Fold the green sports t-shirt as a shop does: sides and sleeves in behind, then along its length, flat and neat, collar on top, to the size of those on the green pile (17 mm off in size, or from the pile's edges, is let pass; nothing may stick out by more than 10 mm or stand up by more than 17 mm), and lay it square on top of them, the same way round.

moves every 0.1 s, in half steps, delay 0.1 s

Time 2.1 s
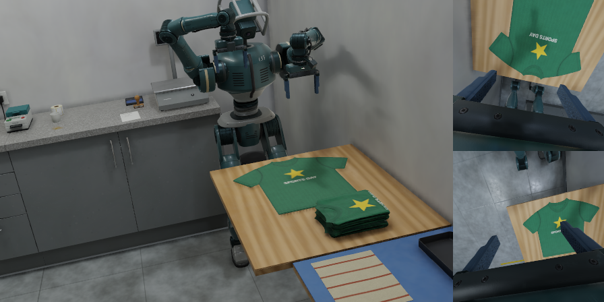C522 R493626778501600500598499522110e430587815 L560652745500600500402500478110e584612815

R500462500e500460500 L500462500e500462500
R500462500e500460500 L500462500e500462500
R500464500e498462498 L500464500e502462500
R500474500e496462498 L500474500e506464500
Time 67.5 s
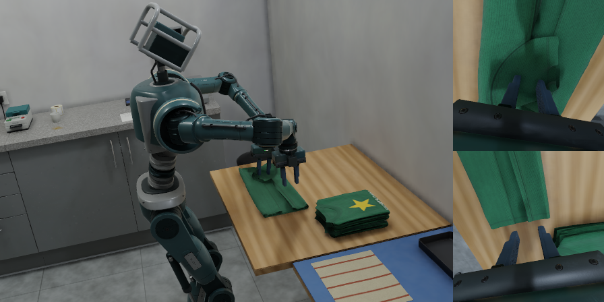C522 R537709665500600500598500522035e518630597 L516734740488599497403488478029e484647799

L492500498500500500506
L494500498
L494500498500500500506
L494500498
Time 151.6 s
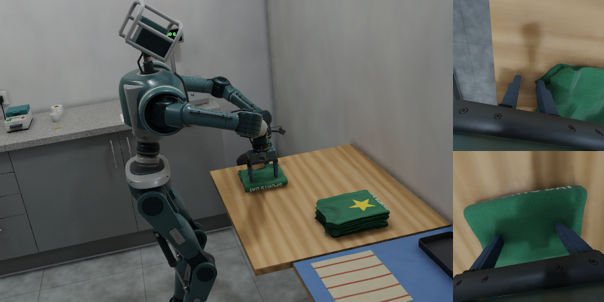C522 R515732724500600500402500478094e505645657 L521735764500600500508500400028e476657821

L500502498
L500504496
L500506498
L500506500
L500506500
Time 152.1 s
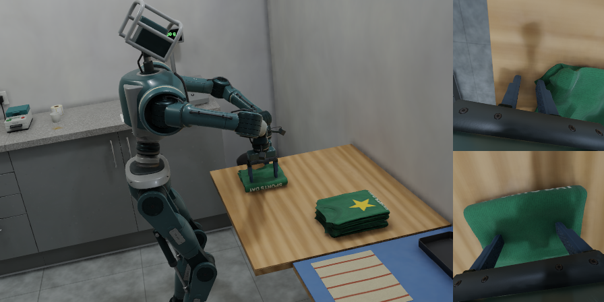C522 R515732724500600500402500478094e505645657 L521735763500600500509500400028e476658820

L500508500
R500500500
L500506500
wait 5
R500502500
L500504500
hold
R500502500 L500506500
hold
R500502500
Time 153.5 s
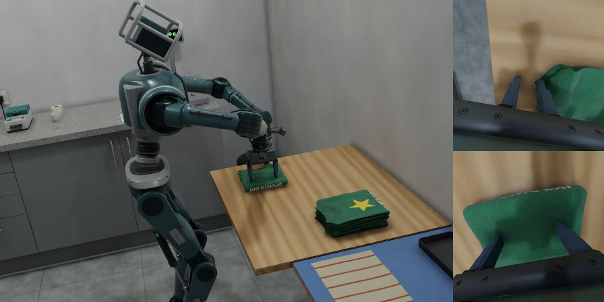C522 R515732724500600500402500478094e505645657 L521736763500600499508499400028e476658820

R502504500
R502504498500498500500
R502502494
R502502494500498500500
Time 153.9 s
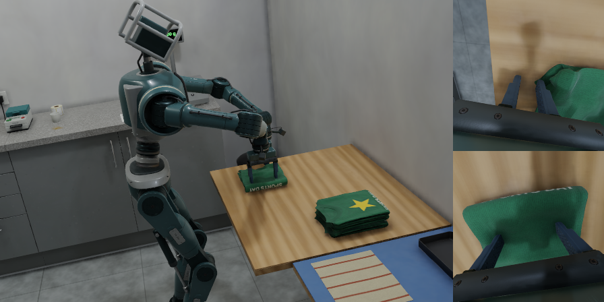C522 R515732724500600500403500477094e505645657 L521736763500600499508499400028e476658820

R502502494500498500500
R502500494500498500500
R502500494
R504502494500498500500
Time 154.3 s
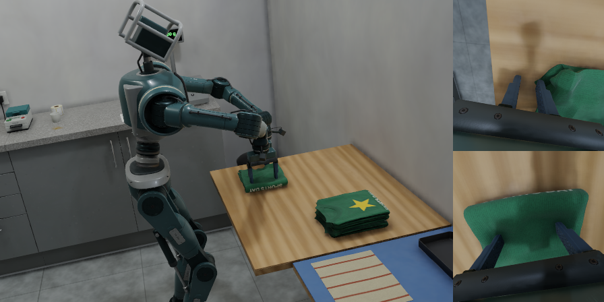C522 R515732722500600500403500476094e504645656 L521736763500600499508499400028e476658820

R502504494
R502504494
R502502494500498500500
R502502492
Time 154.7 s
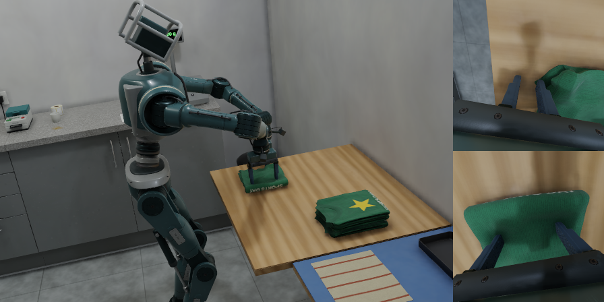C522 R515733721500600500403500474094e504645655 L521736763500600499508499400028e476658820

R502502492498498500500
R502502494
R502502496500498502500
R502502494
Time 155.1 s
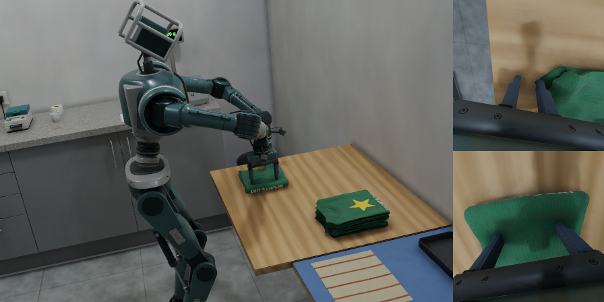C522 R516733720500600500404500473094e504645654 L521736763500600499508499400028e476658820

R502502494
hold
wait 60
L500498500
L498494502
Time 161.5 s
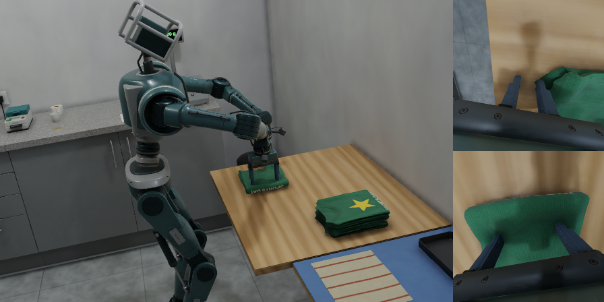C522 R516733719500600500404500473094e503645653 L521735763500600499508499400028e476658820

L498488502
L498484502502498500500
L498484500
L496486500500498500500
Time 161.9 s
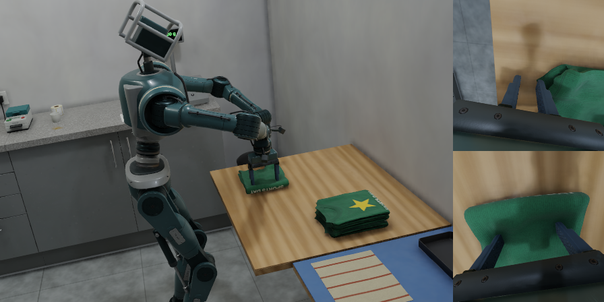C522 R516733719500600500404500473094e503645653 L520733764500600500509500400028e476657821

L490492499500498500500
L484498497500496500500
L472500492500494500500
L463500490500494500500
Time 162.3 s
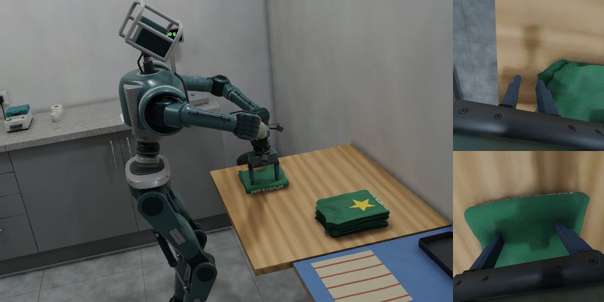C522 R516733719500600500404500473094e503645653 L517731763500600500512500401028e476656823

L455498488500494500500
L449498487500494500500
L447500487500492500500e497498510
L449502487500492502500
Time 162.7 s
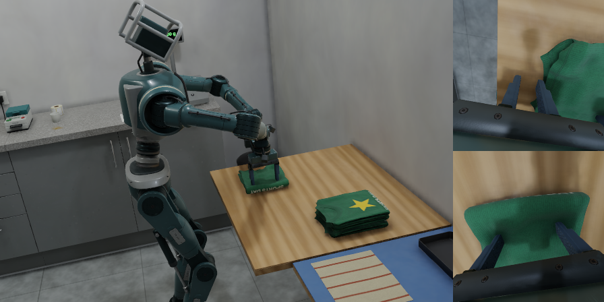C522 R516733719500600500404500473094e503645653 L509731761500600500516500401028e474657825

L455500488500494502500
L461500490500496500500
L472500492500496500500
L482500495
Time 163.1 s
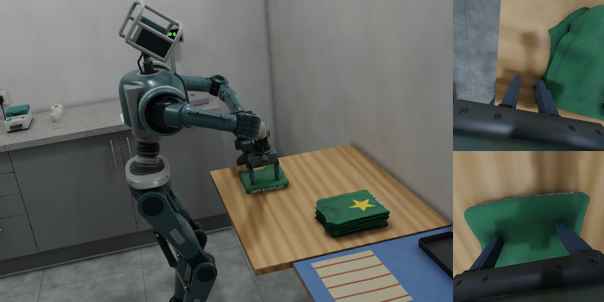C522 R516733719500600500404500473094e503645653 L499731758500600500520500402028e474657827

L492500498
hold
hold
L500502500
L498504500
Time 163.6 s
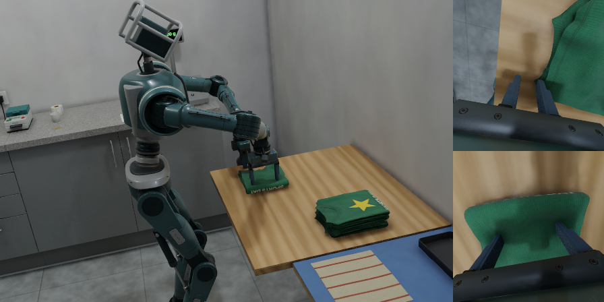C522 R516733719500600500404500473094e503645653 L496731758500600500522500402028e473658827

L498508500
L498510500500498500500
L498510498
L496510500
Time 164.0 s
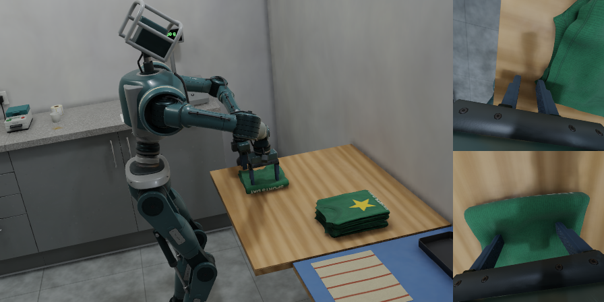C522 R516733719500600500404500473094e503645653 L496732758500600500522500402028e473658827

L496510500
hold
L500502500
hold
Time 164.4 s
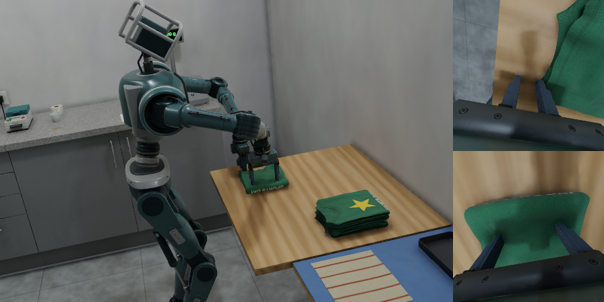C522 R516733719500600500404500473094e503645653 L495734757500600500522500403028e473659827

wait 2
L500502500
L500504500
L500506500
hold
L502504500
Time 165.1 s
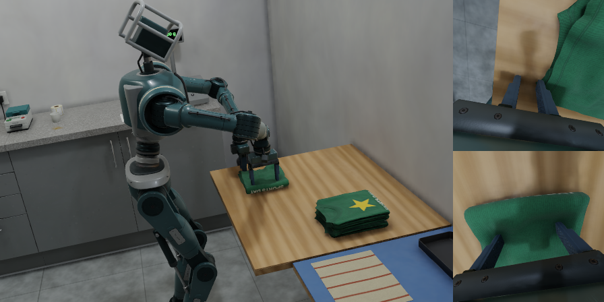C522 R516733719500600500404500473094e503645653 L495735758500600500522500403028e473660827

L502506500
L500506500
L500506500
hold
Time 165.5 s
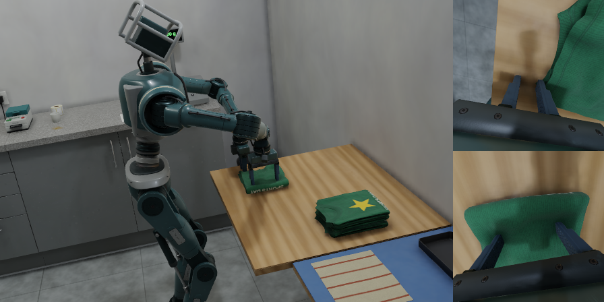C522 R516733719500600500404500473094e503645653 L495736758500600500522500403028e473660827

L500506500500500500503
hold
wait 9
R502500498500498500500
R502502498500496500500 L498504500
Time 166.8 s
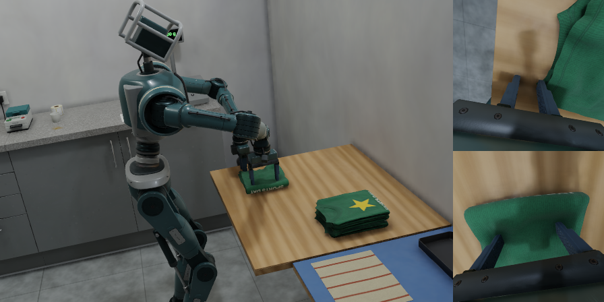C522 R516733719500600500404500473094e503645653 L495736757500600500522500402031e472660827

R502502498500496500500
R500502496500496500500
R500500496500496500500 L500506500
R502502496498496500500
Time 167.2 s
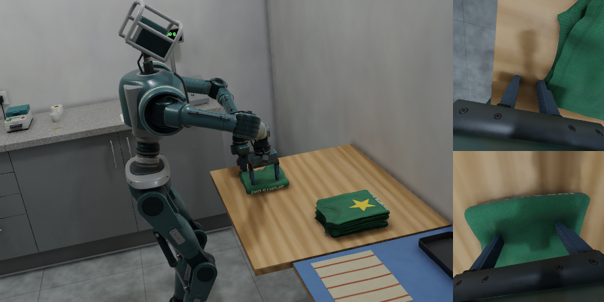C522 R516733719500600500405500470094e503645653 L495736757500600500522500403031e472660827

R502502498498496500500
R502502498500496500500
R500502496500496500500
R500502496500496500500
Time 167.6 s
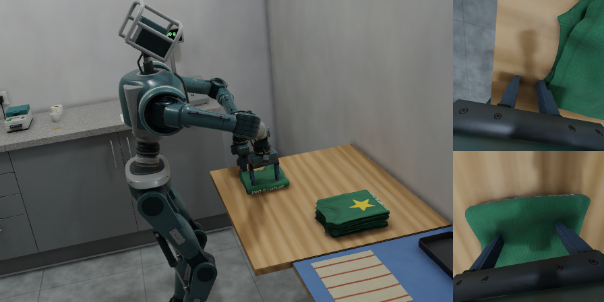C522 R516733718500600500406500467094e503645653 L495736757500600500522500402031e472660827

hold
hold
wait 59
R502496498500498502500 L498500500
R502490498 L498496500
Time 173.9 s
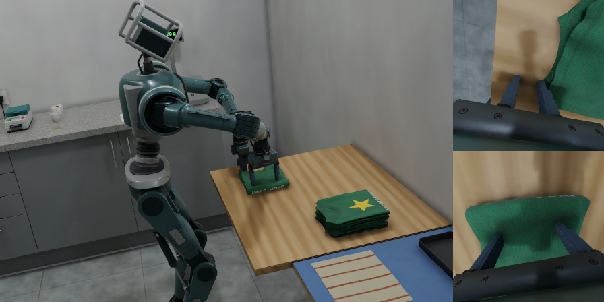C522 R516733718500600500406500465094e503645652 L495736757500600500522500402031e472660827

R500480500 L500490500
R498474502500498500500 L500482500
R500470502500496500500 L500478502
R502470500500496500500 L500478502
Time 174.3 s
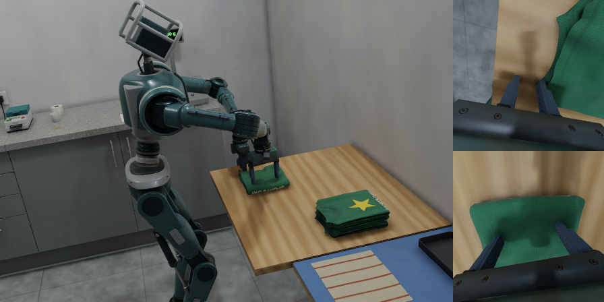C522 R516729718500600500407500464094e503643651 L495733757500600500522500403031e473659827

R502474500500496500500 L500480500
R500480500500496500500 L500482498
R502486502500494500500 L500486498
R506488504500490502497 L500488498
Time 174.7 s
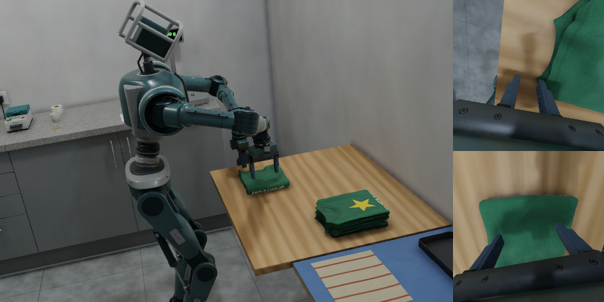C522 R516723718500600500408500461094e503640650 L495729757500600500522500403031e473657828

R510490507498484502500 L498488498
R513492509498480500496 L496488496498500498505
R517492513500476500500 L494488494
R519492515500474502495 L493488490498500496504
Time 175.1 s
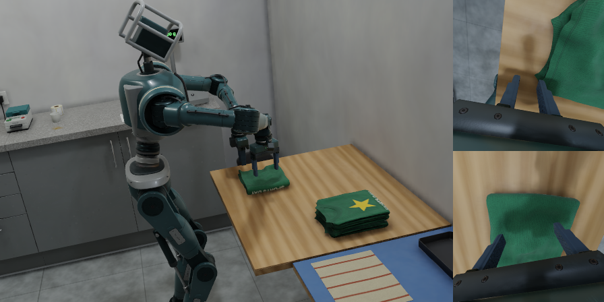C522 R519721719499600499414499449088e504639652 L494726757501600499522499403036e473656828

R523494517498472504500 L493490488
R523494519498468502495 L493490490498500498503
R523494519498466502500 L493490490498500496500
R523494521498466502495e509490528 L493490490498500496503
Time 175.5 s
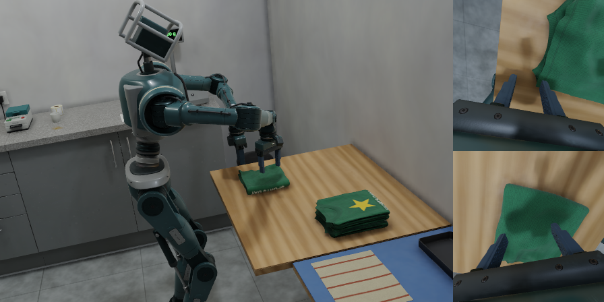C522 R523719723497600498426497433078e505639656 L493724755502600498522498403042e473656828

R521496521500466502500 L493492490496500498500
R519496521500466502496 L495492490496500498500
R517496521498466502500 L495494490498500498500
R515498521498468502497 L497496490498500498500
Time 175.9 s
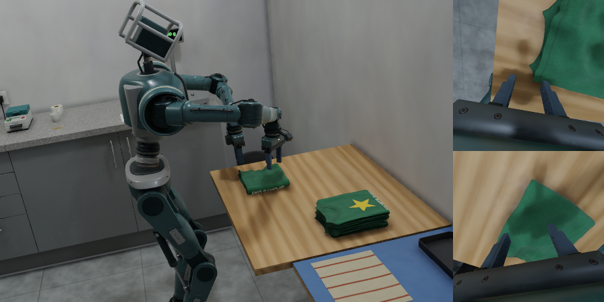C522 R528718727496600497446495416069e507638662 L492722753505600496522495403045e473655828

R511498519500470502500 L497498490498500498500
R507498520500474502497 L500498492500500498503
R503500520500476502500 L500498492e506492494
R499502522500476500497 L502500492498500500500
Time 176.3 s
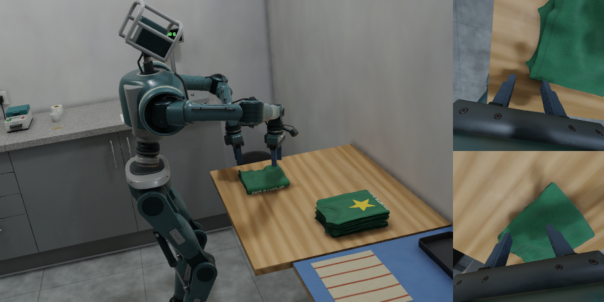C522 R530718732495600495466494406063e508638668 L491721751506600495522494403048e474655827

R497504524500476500500 L504502492
R495504526498476500497 L506502492
R496504528498476500500 L506502492
R496506532500476502500 L506502494
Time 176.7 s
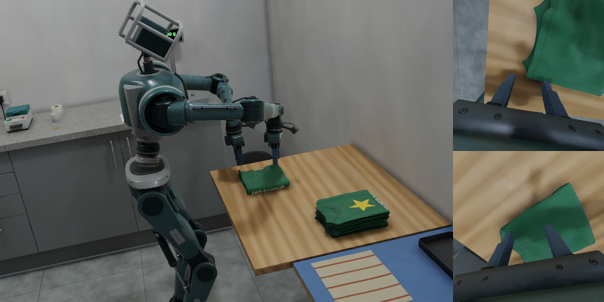C522 R530718737496600494484493402057e509639674 L492721749506600494522493403048e475655826

R496506534500478502500 L506502494
R494506532498478500495 L508502492
R494506532498478500500 L508502492
R494506530498480500500 L506502492498500498500
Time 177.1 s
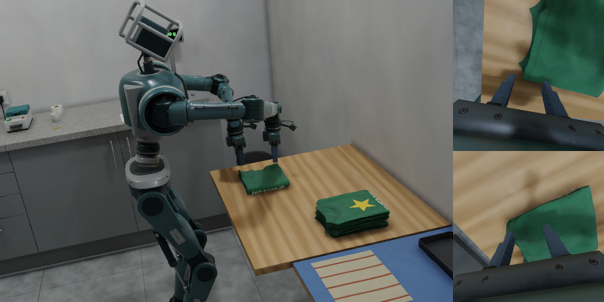C522 R529720744496600492502492400052e510641681 L493722747506600494522493403048e475655824

R496506530500482502500 L506502494
R495506526500482502497 L506502496
R495504522500486500500 L504502496
R497504518498490500500 L504502496
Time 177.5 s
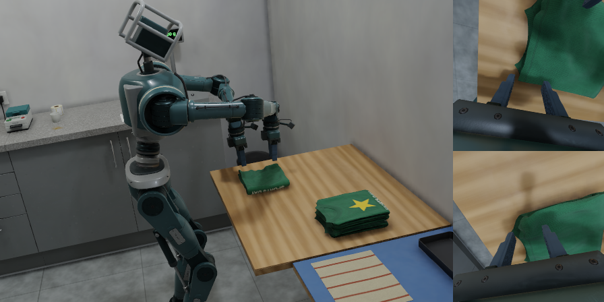C522 R527721751496599491518491402049e509642689 L495722746507600493522492403048e476656823

R499504514498492500500
R498502508500494500500 L502500498
hold
hold
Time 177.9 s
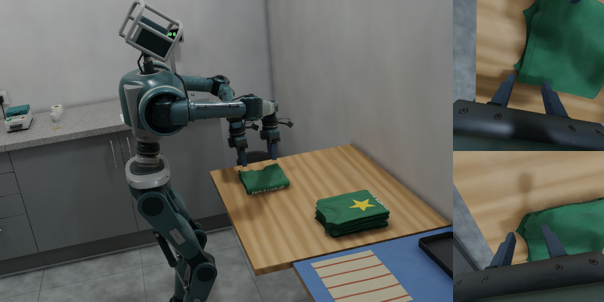C522 R527722754497599490523491403049e509643691 L495722745507600493522492403048e476656822

hold
R500502500 L500502500
R500506500 L500506500
R500510498 L500510498
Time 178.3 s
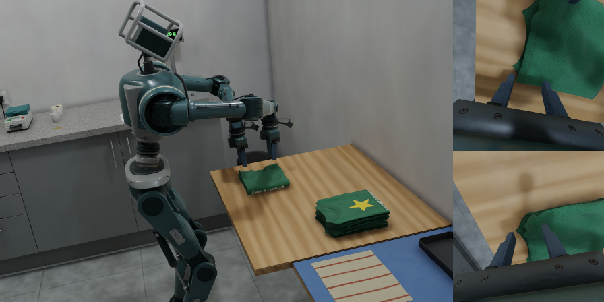C522 R527722754497599490523491403049e509643691 L495722745507600493522492403048e476656822

R500514496498500500500 L500514498498502500500
R500518496 L500516498
R500520496 L502520500498500500503
R500522496 L502520498
